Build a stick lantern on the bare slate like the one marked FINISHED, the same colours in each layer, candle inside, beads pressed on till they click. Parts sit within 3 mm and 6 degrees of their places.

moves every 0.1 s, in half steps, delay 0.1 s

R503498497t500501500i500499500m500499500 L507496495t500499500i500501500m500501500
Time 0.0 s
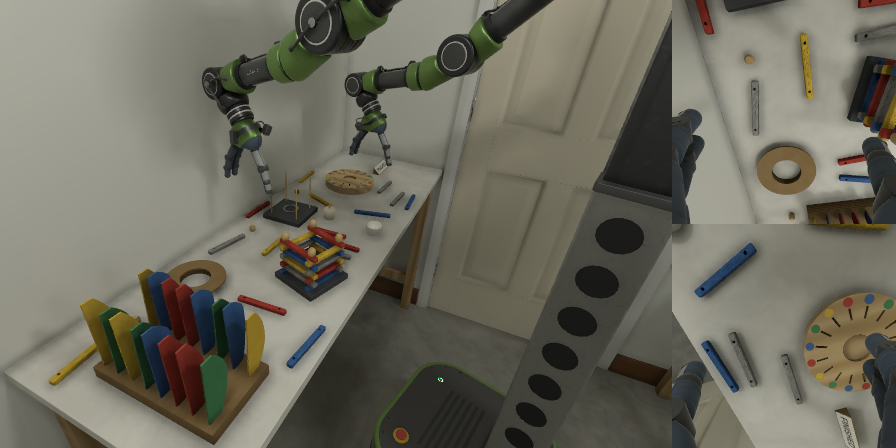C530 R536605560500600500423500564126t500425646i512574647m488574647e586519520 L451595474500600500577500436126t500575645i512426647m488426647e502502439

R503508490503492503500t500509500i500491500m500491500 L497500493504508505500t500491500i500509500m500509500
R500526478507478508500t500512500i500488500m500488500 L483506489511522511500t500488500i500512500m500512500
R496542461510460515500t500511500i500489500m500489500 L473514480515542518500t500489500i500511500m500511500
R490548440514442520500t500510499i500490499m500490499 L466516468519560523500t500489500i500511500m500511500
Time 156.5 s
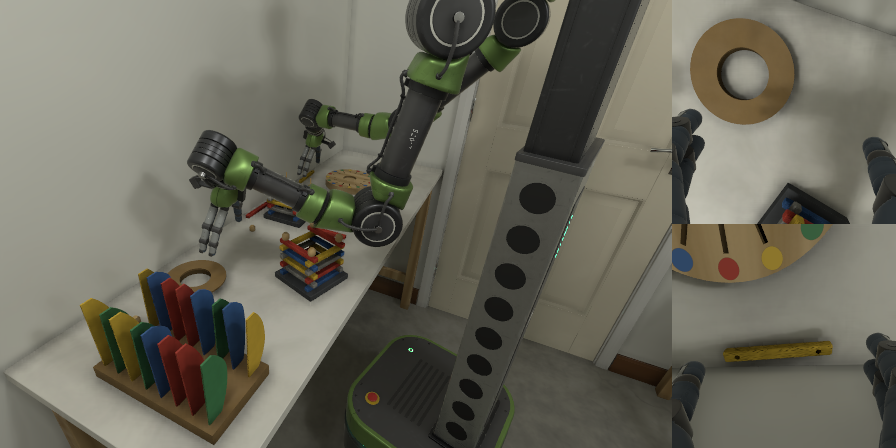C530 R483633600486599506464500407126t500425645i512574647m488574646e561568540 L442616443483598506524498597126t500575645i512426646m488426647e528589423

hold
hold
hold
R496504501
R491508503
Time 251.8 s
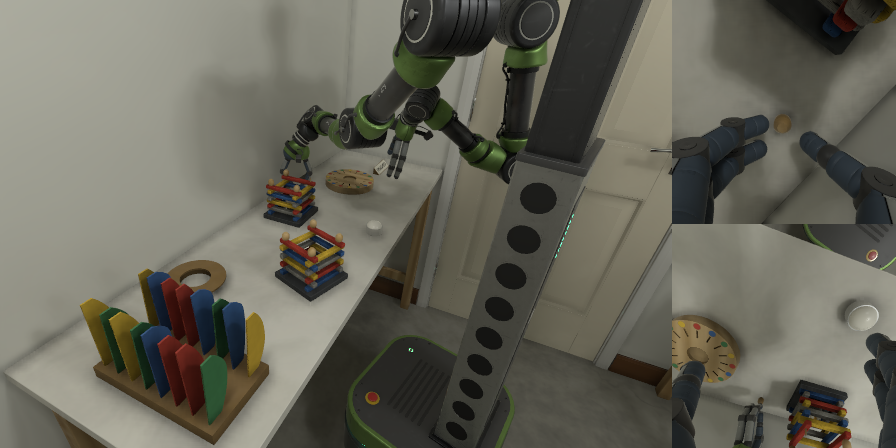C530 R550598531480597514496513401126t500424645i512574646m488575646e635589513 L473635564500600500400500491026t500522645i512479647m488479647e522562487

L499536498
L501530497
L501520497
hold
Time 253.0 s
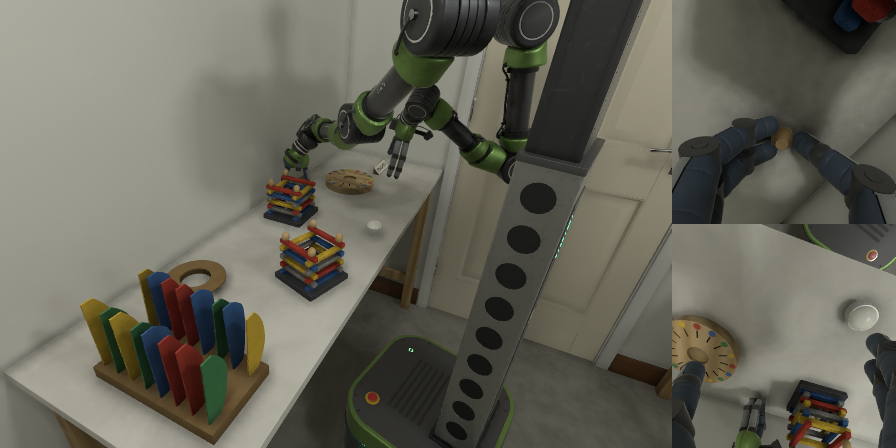C530 R550598531480597514496513401126t500424645i512574646m488575646e635589513 L472642564500600500400500490010t500515646i512488647m488488647e521559489

Lt500497498i500502498m500503498
L501496496
L501476496i500501499
L502454493t500497499
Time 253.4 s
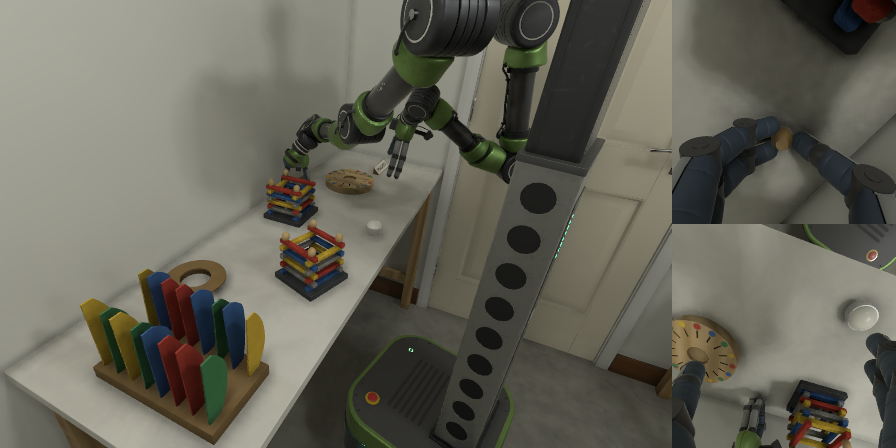C530 R550598531480597514496513401126t500424645i512574646m488575646e635589513 L472642564500600500400500490009t500515645i512488646m488488647e521559489

L511428477
L522414454
L538406427500498500500
L551406408
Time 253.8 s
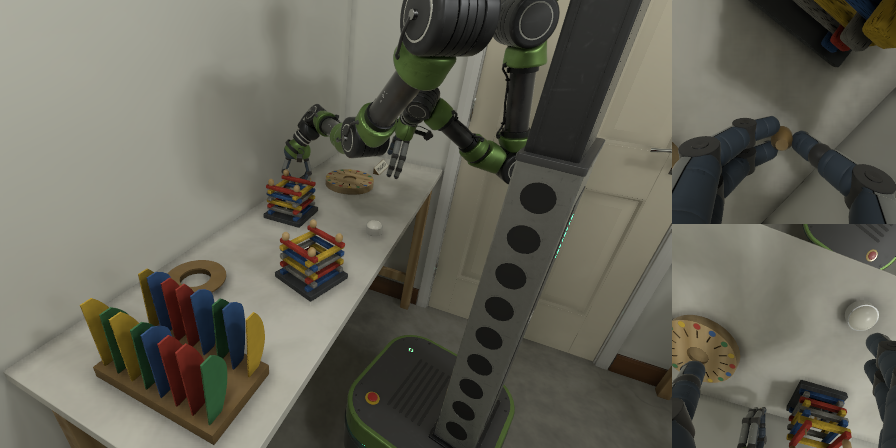C530 R550598531480597514496513401126t500424645i512574646m488575646e635589513 L474631560499600501400499490010t500515645i512488646m488488647e524566483

L563408400
L566412399499498498500
L557418404
L544428413
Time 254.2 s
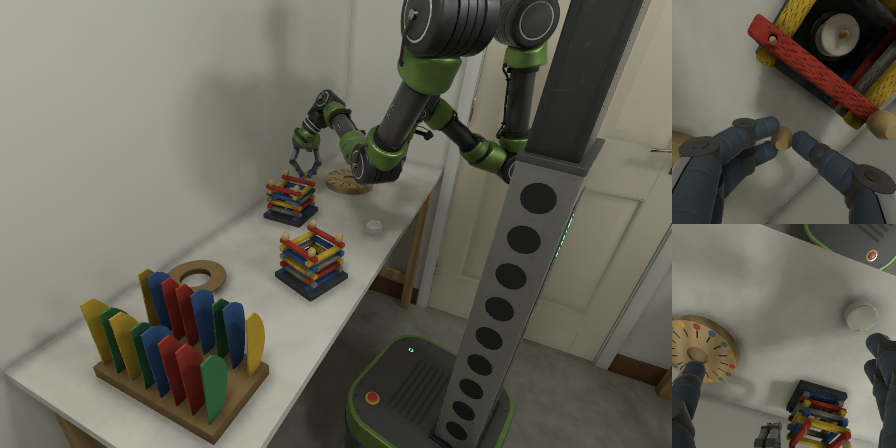C530 R550598531480597514496513401126t500424645i512574646m488575646e635589513 L483617545499600501401499489010t500514645i512488646m488488647e530578469

L530448428
L519470445
L511486464
hold
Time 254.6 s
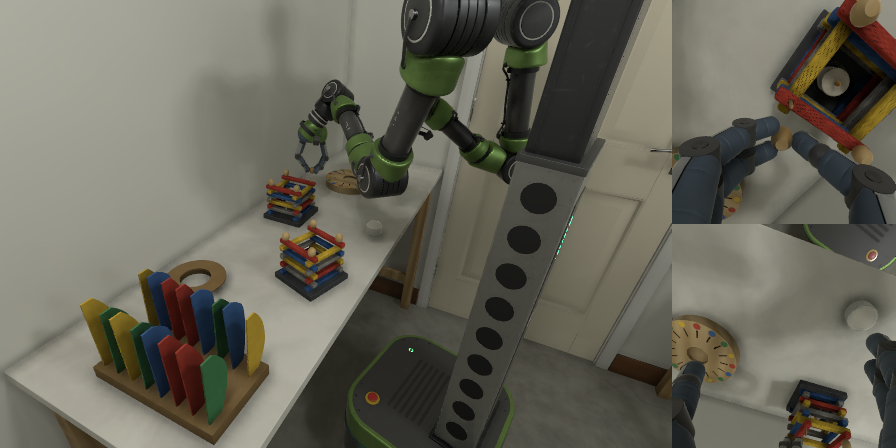C530 R550598531480597514496513401126t500424645i512574646m488575646e635589513 L488609535500600501401500489010t500514645i512488646m488488647e534583461

hold
hold
hold
L497500491
L494502483
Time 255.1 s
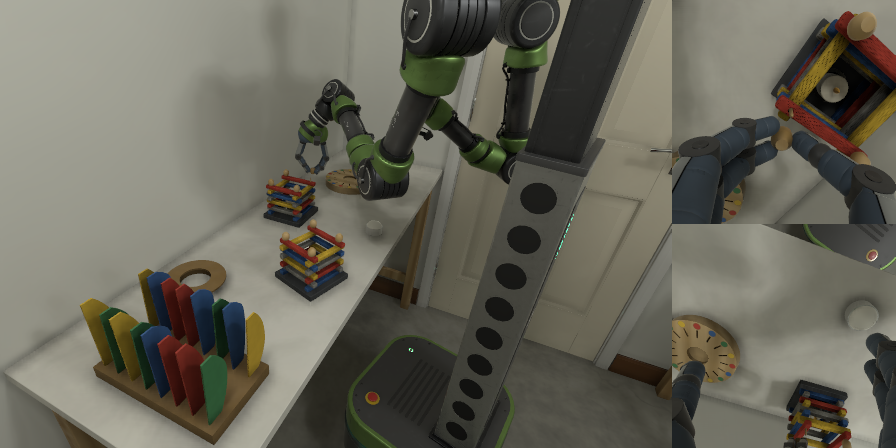C530 R550598531480597514496513401126t500424645i512574646m488575646e635589513 L488609533500600501401500489010t500514645i512488646m488488647e534583459

L493504479
L493504479
L495506485
L497510491
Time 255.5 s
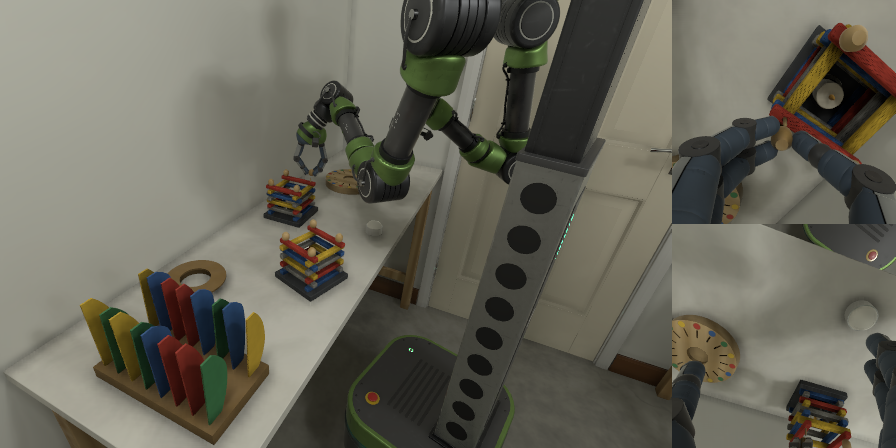C530 R550598531480597514496513401126t500424645i512574646m488575646e635589513 L487609530500600501401500489010t500514645i512488646m488488647e534584457

L501512496
L501514497
L501516497
L501518497
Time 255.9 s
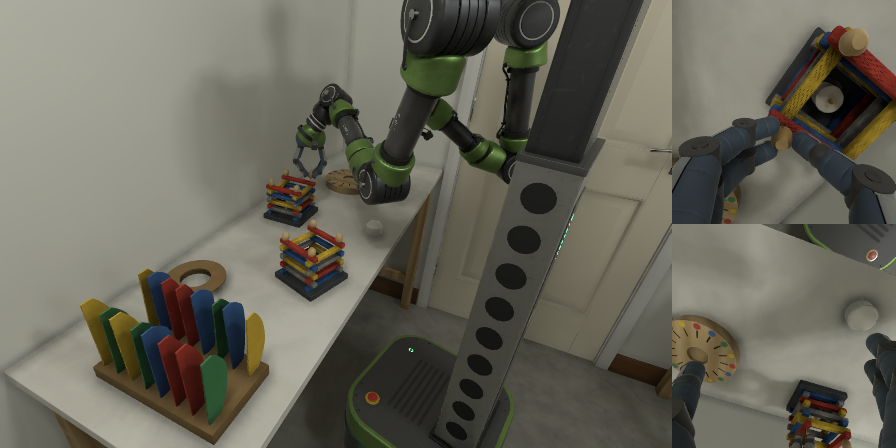C530 R550598531480597514496513401126t500424645i512574646m488575646e635589513 L487611530500600501401500489010t500514645i512488646m488488647e535585456

hold
hold
hold
hold
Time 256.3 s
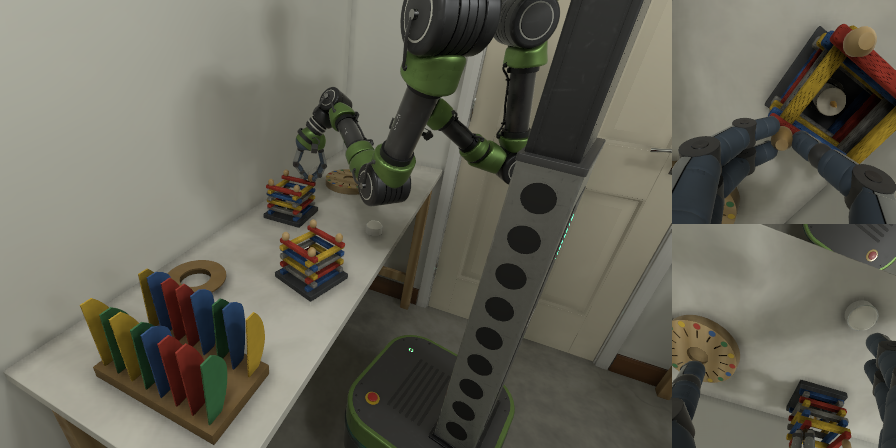C530 R550598531480597514496513401126t500424645i512574646m488575646e635589513 L487613530500600501401500489010t500514645i512488646m488488647e535585455

Lt500498500
Lt500499500i500501500m500501500
Lt500501500i500499500m500499500
Lt500502500i500498500m500498500
Lt500503500i500496500m500496500
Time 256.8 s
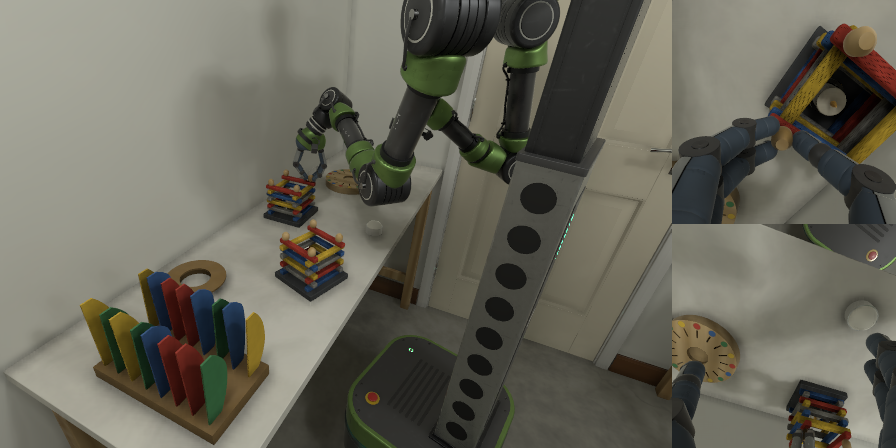C530 R550598531480597514496513401126t500424645i512574646m488575646e635589513 L487613530500600501401500489011t500515646i512488646m488488647e535585455

Lt500504500i500495500m500495500
Lm500495500
Li500497500
Li500498500
